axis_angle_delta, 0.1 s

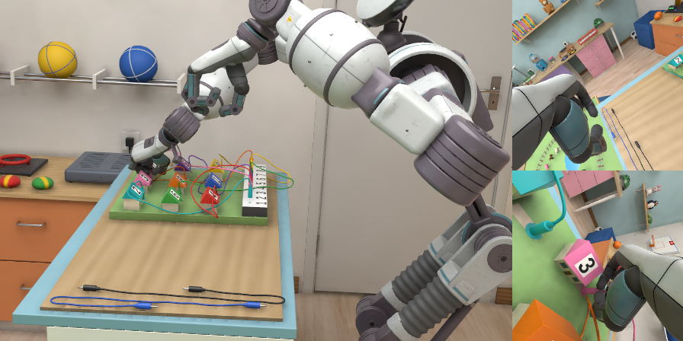R 819 -213 68, 1 -61 -79, 100 2 0, 0, tips 24 45 132, 27 71 134, 9 54 87. L 524 457 406, 0 0 -100, -100 0 0, 7, tips 24 -38 133, 26 -78 135, 8 -54 93. Base. Camera 324 1766 688, 8 -96 -28, -99 -10 5

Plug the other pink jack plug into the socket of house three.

right position: -0.1 0.1 0.4; rotation: -0.94 0.35 0.03 0.4; gripper: 1.4; thumb: -0.1 -1.0 0.2; index: -0.2 1.1 0.1; middle: 0.0 0.1 0.5
left position: -0.1 0.0 0.0; gripper: 0.8; thumb: 0.0 0.0 0.0; index: 0.0 0.0 0.0; middle: 0.0 0.0 0.0
base: 0.0 0.0 0.0
